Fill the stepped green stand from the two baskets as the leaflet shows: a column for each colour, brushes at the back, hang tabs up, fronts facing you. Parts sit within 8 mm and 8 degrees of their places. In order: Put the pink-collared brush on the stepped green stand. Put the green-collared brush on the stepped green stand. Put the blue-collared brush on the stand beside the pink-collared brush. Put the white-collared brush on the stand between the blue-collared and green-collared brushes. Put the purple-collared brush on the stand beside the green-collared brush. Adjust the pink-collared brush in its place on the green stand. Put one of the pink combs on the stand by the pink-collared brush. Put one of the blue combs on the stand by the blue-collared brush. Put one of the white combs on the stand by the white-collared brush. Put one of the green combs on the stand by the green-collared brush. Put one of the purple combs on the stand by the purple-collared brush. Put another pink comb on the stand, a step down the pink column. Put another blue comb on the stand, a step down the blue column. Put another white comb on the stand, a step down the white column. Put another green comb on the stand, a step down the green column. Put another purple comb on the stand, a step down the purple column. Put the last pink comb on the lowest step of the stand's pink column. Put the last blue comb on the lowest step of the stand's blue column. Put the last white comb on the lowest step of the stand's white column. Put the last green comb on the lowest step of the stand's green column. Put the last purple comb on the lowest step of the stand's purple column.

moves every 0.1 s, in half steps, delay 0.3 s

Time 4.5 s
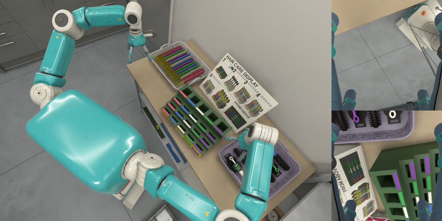C562 R590678302516598512407511536126t500427623i572500623m500572623r428500623e546630232 L465661421500600500584500445126t500573623i573500623m500427623r427500623e394620415

R487494477492486512500
R489494481493488509500
R493496486494492507500
R495496493498496505500
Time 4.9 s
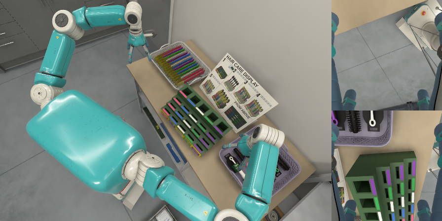C562 R586677295505600503402504521126t500427623i572500623m500572623r428500623e545629231 L465661421500600500584500445126t500573623i573500623m500427623r427500623e394620415

R497496497499498503500
hold
hold
hold
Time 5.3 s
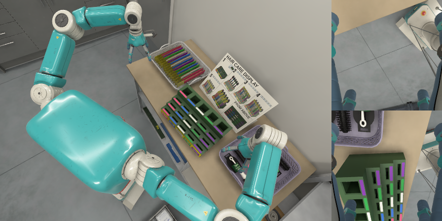C562 R584677292500600500401500516126t500427623i572500623m500572623r428500623e545629232 L465661421500600500584500445126t500573623i573500623m500427623r427500623e395620415

hold
hold
R499496498
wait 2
R518510496t500502500i499500500m500499500r501500500 L477498507500490500500
R540524492t500510500i490500500m500490500r510500500 L452502514500480500500
R563540487t500512500i488500500m500488500r512500500 L424504524500468500500
